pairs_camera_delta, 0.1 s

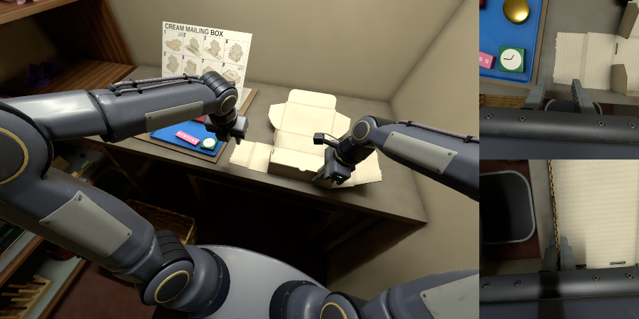R 249 60 595, -24 54 81, 28 -76 59, 3. L -26 -66 592, 9 31 95, 96 22 -17, 38. Base. Head 16 52. Camera 546, 0 -62 -79

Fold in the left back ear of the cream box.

R: position x=+0 y=+2 z=+2 rotation rx=+0.0 ry=-0.1 rz=+0.2 grip=-3 | L: position x=+0 y=+0 z=+0 | base forward=+0 left=+0 turn_left=+0.0
